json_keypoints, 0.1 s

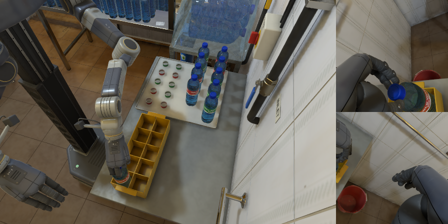R 400 -431 358, 0 0 -100, 100 0 0, 96, tips 15 -12 123, 21 106 124, 4 106 125, -13 107 122, -28 104 102. L 499 -263 213, 0 -1 -100, -54 84 0, 25, tips 16 -26 124, 24 -67 126, 7 -65 125, -10 -42 56, -22 -42 51. Base. Camera 790 -457 995, -23 51 -83, 92 40 -1
{"right": {"points": [399.9, -431.0, 477.9, 341.6, -430.7, 358.0, 457.6, -430.8, 357.7], "thumb": [14.9, -12.0, 123.1], "index": [21.1, 105.6, 124.2], "middle": [3.9, 106.3, 125.3], "ring": [-12.5, 106.7, 121.6], "little": [-28.1, 104.4, 102.2]}, "left": {"points": [499.1, -262.4, 332.6, 486.6, -244.2, 212.5, 510.9, -282.0, 212.6], "thumb": [16.2, -26.4, 124.4], "index": [24.3, -67.1, 125.7], "middle": [6.6, -65.4, 125.4], "ring": [-9.6, -42.5, 56.1], "little": [-21.9, -41.7, 51.0]}, "base": [0.0, 0.0, 0.000]}

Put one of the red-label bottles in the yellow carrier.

{"right": {"points": [400.1, -430.8, 477.7, 341.9, -430.6, 357.8, 457.9, -430.7, 357.7]}, "left": {"points": [498.9, -261.5, 332.2, 485.1, -241.3, 212.2, 511.8, -282.8, 212.3], "thumb": [16.2, -23.9, 124.3], "index": [24.3, -70.6, 125.6], "middle": [7.1, -68.8, 125.3], "ring": [-9.7, -42.0, 56.2], "little": [-21.6, -41.6, 51.1]}, "base": [0.0, -0.1, 0.000]}
